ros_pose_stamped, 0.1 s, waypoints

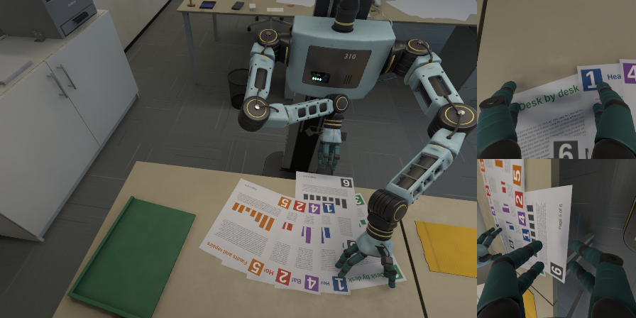R 322 36 49, 61 4 -79, -79 -5 -61, 40, tips 19 -28 131, 19 28 131, -19 28 131, -19 -28 131. L 683 144 21, 51 0 -86, 1 -100 1, 112, tips 19 67 131, 19 -67 131, -19 -67 130, -19 68 130. Base. Camera 961 -151 790, -62 -14 -77, -20 98 -2
right_pose: {position: {x: 0.3219, y: 0.0363, z: 0.0493}, orientation: {x: -0.691, y: 0.646, z: -0.221, w: 0.239}}
right_gripper: {position: 0.0399}
right_thumb: {thumb_x: 0.0188, thumb_y: -0.0280, thumb_z: 0.1313}
right_index: {index_x: 0.0186, index_y: 0.0281, index_z: 0.1312}
right_middle: {middle_x: -0.0186, middle_y: 0.0279, middle_z: 0.1312}
right_ring: {ring_x: -0.0186, ring_y: -0.0279, ring_z: 0.1312}
left_pose: {position: {x: 0.6832, y: 0.1437, z: 0.0215}, orientation: {x: 0.964, y: 0.008, z: 0.266, w: 0.004}}
left_gripper: {position: 0.1117}
left_thumb: {thumb_x: 0.0186, thumb_y: 0.0668, thumb_z: 0.1310}
left_index: {index_x: 0.0186, index_y: -0.0669, index_z: 0.1306}
left_middle: {middle_x: -0.0186, middle_y: -0.0672, middle_z: 0.1302}
left_ring: {ring_x: -0.0186, ring_y: 0.0675, ring_z: 0.1304}
base: {forward: 0.0000, left: 0.0000, turn_left: 0.000}

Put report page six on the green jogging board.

right_pose: {position: {x: 0.3316, y: 0.0382, z: 0.0094}, orientation: {x: -0.690, y: 0.647, z: -0.220, w: 0.239}}
right_gripper: {position: 0.0400}
right_thumb: {thumb_x: 0.0188, thumb_y: -0.0281, thumb_z: 0.1313}
right_index: {index_x: 0.0186, index_y: 0.0280, index_z: 0.1315}
right_middle: {middle_x: -0.0186, middle_y: 0.0283, middle_z: 0.1315}
right_ring: {ring_x: -0.0186, ring_y: -0.0283, ring_z: 0.1315}
left_pose: {position: {x: 0.6847, y: 0.1431, z: 0.0160}, orientation: {x: 0.964, y: 0.008, z: 0.266, w: 0.012}}
left_thumb: {thumb_x: 0.0186, thumb_y: 0.0671, thumb_z: 0.1309}
left_index: {index_x: 0.0186, index_y: -0.0671, index_z: 0.1308}
left_middle: {middle_x: -0.0186, middle_y: -0.0614, middle_z: 0.1324}
left_ring: {ring_x: -0.0186, ring_y: 0.0653, ring_z: 0.1313}
base: {forward: 0.0002, left: -0.0002, turn_left: 0.000}
